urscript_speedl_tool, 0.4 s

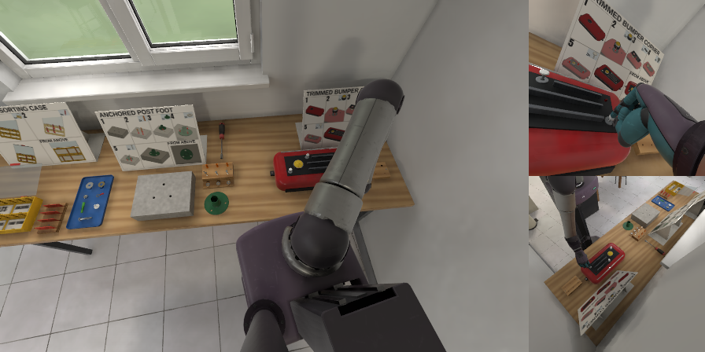R 359 859 515, 0 94 35, 26 -34 90, 0, tips 21 44 80, 17 49 125, 6 43 75, -10 40 67, -23 38 60. Base. Camera 956, 0 88 47, 100 0 0

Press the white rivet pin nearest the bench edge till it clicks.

speedl(in_tool([-0.002, -0.014, 0.036, 0.00, 0.00, 0.00]), a=5)
rq_move(255)
set_thumb([0.000, 0.000, 0.000])
set_index([0.002, -0.002, -0.001])
set_middle([0.000, 0.000, 0.000])
set_ring([0.000, 0.000, 0.000])
set_little([0.000, 0.000, 0.000])
set_base([0.000, 0.000, 0.000])
